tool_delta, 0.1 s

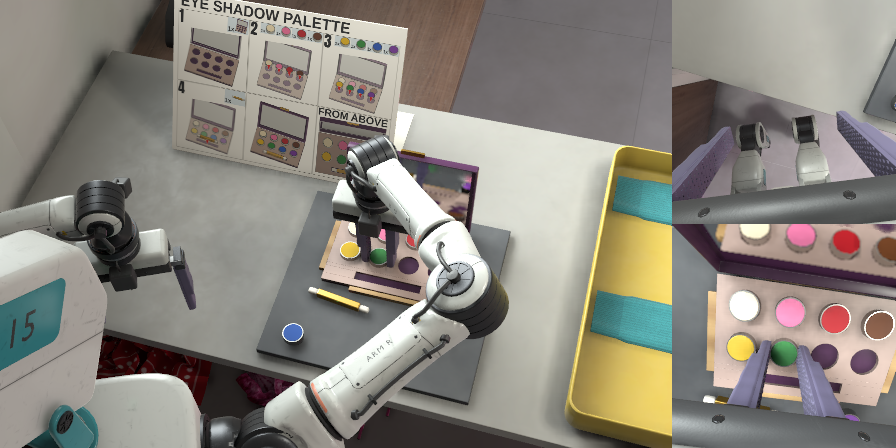R -19 1369 871, 0 100 0, 95 0 -30, 32. L -376 1268 729, 0 100 0, 99 0 15, 128. Base. Camera 1404, -5 82 56, 100 7 0

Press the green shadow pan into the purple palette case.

R499499500500500500515 L500500499 B500500500
